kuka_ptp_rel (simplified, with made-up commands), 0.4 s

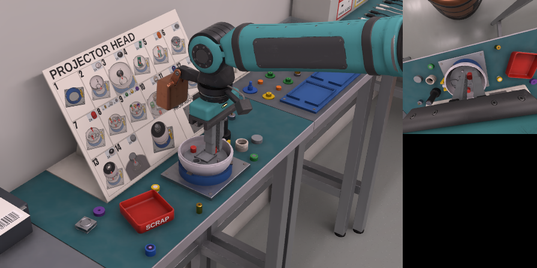R joints -7 -3 109 0 74 1, 615 68 102, 0 0 -100, -11 99 0, 13. Camera -72 837 803, 57 -61 -55, -73 -69 1

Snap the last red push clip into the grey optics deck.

PTP_REL {A1 1.16, A2 0.19, A3 0.84, A4 0.07, A5 -1.18, A6 -1.40}
GRIP(0.0)
